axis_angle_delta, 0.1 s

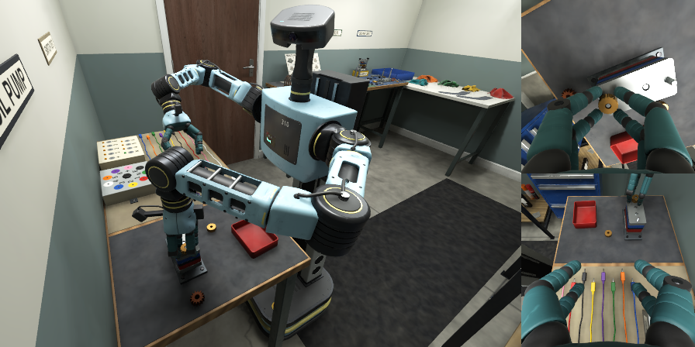R 412 -115 174, 0 66 -75, 100 1 0, 71, tips 19 -44 130, 19 43 131, -19 43 131, -19 -44 131. L 507 177 82, -1 0 -100, -38 -93 0, 15, tips 19 15 131, 19 -16 131, -19 -16 131, -19 16 131. Base. Camera 570 584 546, -45 -71 -54, -86 51 5

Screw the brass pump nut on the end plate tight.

right position: 0.0 0.0 0.0; rotation: -0.38 -0.92 0.05 0.1; gripper: 7.0; thumb: 0.0 0.0 0.0; index: 0.0 0.0 0.0; middle: 0.0 0.0 0.0; ring: 0.0 0.0 0.0
left position: 0.0 0.0 0.0; rotation: -0.06 0.06 -1.00 0.1; gripper: 0.4; thumb: 0.0 -0.5 0.0; index: 0.0 0.6 0.0; middle: 0.0 0.5 0.0; ring: 0.0 -0.5 0.0
base: 0.0 0.0 0.0
